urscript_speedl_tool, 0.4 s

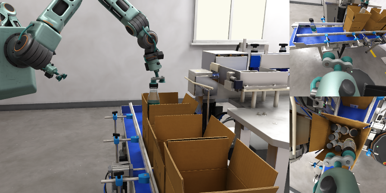R 62 221 1089, 27 96 -1, -77 20 -61, 0. L -453 254 1385, 81 55 -17, -25 7 -97, 40. Camera 578, 0 25 97, 100 0 0

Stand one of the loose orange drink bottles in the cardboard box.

speedl(in_tool([-0.021, 0.027, 0.101, 0.00, 0.00, 0.00]), a=5) # right
rq_move(255) # right
speedl(in_tool([0.000, 0.000, 0.000, 0.00, 0.00, 0.00]), a=5) # left
rq_move(0) # left
